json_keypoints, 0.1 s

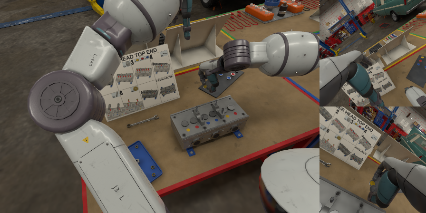R 716 -111 174, 0 0 -100, 100 0 0, 7, tips 24 38 133, 26 76 135, 9 55 81. L 804 -17 438, 0 0 -100, -100 0 0, 119, tips 22 14 152, 30 -130 154, 6 -130 154. Base. Camera 169 248 752, 66 -16 -73, -32 -94 -9
{"right": {"points": [715.5, -110.8, 294.0, 702.2, -110.7, 174.0, 729.1, -110.9, 174.1], "thumb": [23.9, 38.0, 132.7], "index": [26.5, 75.8, 135.1], "middle": [9.0, 54.6, 81.4]}, "left": {"points": [804.3, -16.6, 557.7, 734.7, -16.5, 437.8, 873.7, -16.5, 437.7], "thumb": [21.5, 13.6, 151.9], "index": [29.9, -129.6, 153.6], "middle": [5.8, -130.2, 154.5]}, "base": [0.0, 0.0, 0.000]}

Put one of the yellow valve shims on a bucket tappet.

{"right": {"points": [686.7, -65.8, 302.0, 676.0, -65.9, 182.1, 696.0, -65.9, 182.0], "thumb": [24.0, 40.8, 131.6], "index": [26.9, 72.9, 133.8], "middle": [9.1, 54.7, 81.5]}, "left": {"points": [804.4, -16.5, 557.8, 734.9, -16.4, 437.8, 873.9, -16.4, 437.8]}, "base": [0.0, -0.2, 0.000]}
